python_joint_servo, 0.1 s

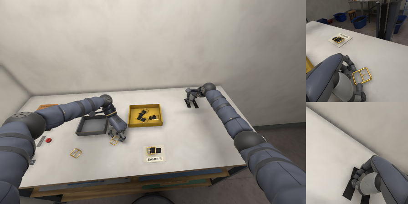R joints 49 22 -33 54 42 -55 6, 718 -250 16, -3 11 -99, 99 10 -2, 0, tips 16 41 123, 16 56 124, 6 45 63, -10 42 57, -21 41 52. L joints 68 35 -96 66 120 -86 -85, 441 205 -3, -38 19 -91, 46 89 0, 21, tips 18 -21 107, 17 -70 108, 7 -44 64, -10 -41 57, -22 -41 52. Torso joints 768. Base. Head 0 46. Camera 131 0 620, 69 0 -72, 0 -100 0
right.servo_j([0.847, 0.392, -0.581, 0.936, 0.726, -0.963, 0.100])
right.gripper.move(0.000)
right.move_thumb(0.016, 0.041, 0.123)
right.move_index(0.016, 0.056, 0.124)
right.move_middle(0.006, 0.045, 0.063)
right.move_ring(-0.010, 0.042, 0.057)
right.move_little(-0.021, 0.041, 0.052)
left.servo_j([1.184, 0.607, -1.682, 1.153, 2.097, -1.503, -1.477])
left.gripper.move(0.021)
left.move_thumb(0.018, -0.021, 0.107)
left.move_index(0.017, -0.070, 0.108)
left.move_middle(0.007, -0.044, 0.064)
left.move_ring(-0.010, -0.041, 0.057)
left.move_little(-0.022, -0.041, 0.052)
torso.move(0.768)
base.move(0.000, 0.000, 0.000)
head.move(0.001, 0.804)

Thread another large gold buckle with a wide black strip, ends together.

right.servo_j([0.855, 0.402, -0.578, 0.967, 0.724, -0.996, 0.115])
right.move_thumb(0.016, 0.047, 0.121)
right.move_index(0.017, 0.049, 0.122)
right.move_ring(-0.010, 0.042, 0.056)
left.servo_j([1.197, 0.621, -1.674, 1.178, 2.099, -1.514, -1.458])
left.gripper.move(0.006)
left.move_thumb(0.016, -0.025, 0.105)
left.move_index(0.017, -0.065, 0.106)
left.move_middle(0.007, -0.044, 0.063)
left.move_ring(-0.010, -0.042, 0.057)
left.move_little(-0.021, -0.041, 0.051)
